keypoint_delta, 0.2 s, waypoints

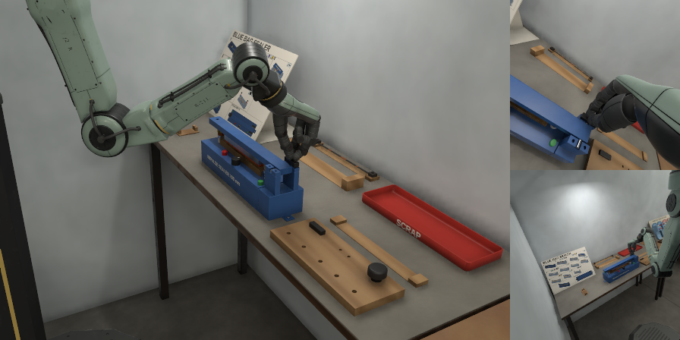R 96 518 1174, 1 100 1, 87 -1 49, 0, tips 19 51 148, 31 60 149, 8 61 149, -14 49 72. Base. Camera 671, 1 43 90, 100 -2 0

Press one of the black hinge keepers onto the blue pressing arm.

R501512498494500498502500502t501505499i499498500m500497499r500500501 B500500500
